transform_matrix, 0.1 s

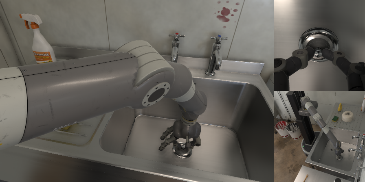R 637 -396 31, 7 0 -100, 0 100 0, 13, tips 0 -22 175, 30 97 176, 0 15 176, -30 97 176. Camera 66 -318 734, 79 19 -58, 22 -97 -1
matrix: -0.998 0.000 0.067 0.637 0.000 1.000 0.001 -0.396 -0.067 0.001 -0.998 0.031; gripper: 0.013; thumb: 0.000 -0.022 0.175; index: 0.030 0.097 0.176; middle: 0.000 0.015 0.176; ring: -0.030 0.097 0.176

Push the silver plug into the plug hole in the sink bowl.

matrix: -0.998 0.000 0.067 0.637 0.000 1.000 0.000 -0.395 -0.067 0.000 -0.998 0.033; gripper: 0.008; thumb: 0.000 -0.023 0.175; middle: 0.000 0.016 0.176
